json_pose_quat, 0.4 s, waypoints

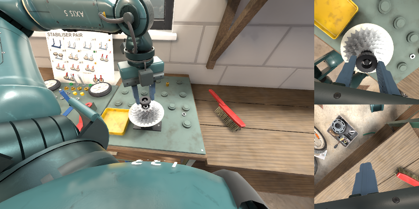R 361 -268 194, 0 0 -100, 0 100 0, 0. L 292 221 161, 0 0 -100, 83 -55 0, 39. Base. Head 33 45. Camera 97 45 391, 59 39 -71, 55 -84 0
{"right": {"position": [0.361, -0.268, 0.194], "rotation": [0.000, -0.002, 1.000, 0.000], "gripper": 0.000}, "left": {"position": [0.292, 0.221, 0.161], "rotation": [0.001, -0.881, -0.472, 0.001], "gripper": 0.039}, "base": [0.000, 0.000, 0.000], "head": [0.580, 0.786]}

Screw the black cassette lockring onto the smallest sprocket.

{"left": {"position": [0.292, 0.220, 0.146], "gripper": 0.028}, "head": [0.577, 0.786]}
